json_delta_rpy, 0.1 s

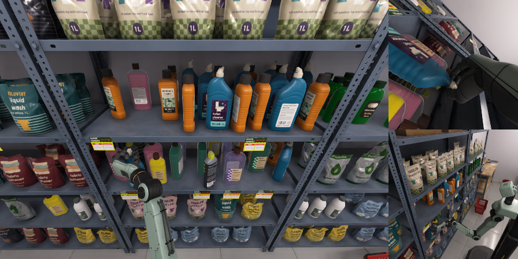R 694 313 1023, 99 14 4, -14 99 1, 23, tips 20 38 148, 31 82 150, 8 78 149, -13 48 78. Base. Head 0 31. Camera 119 0 1513, 85 0 -52, 0 -100 0

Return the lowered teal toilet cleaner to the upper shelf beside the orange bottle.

{"arm": {"grip": 0.05, "thumb": {"thumb_x": 0.3, "thumb_y": 2.8, "thumb_z": -1.0}, "index": {"index_x": 0.2, "index_y": -2.0, "index_z": -0.4}, "middle": {"middle_x": -0.5, "middle_y": -2.7, "middle_z": -1.0}, "ring": {"ring_x": 0.0, "ring_y": 0.0, "ring_z": -1.8}}}
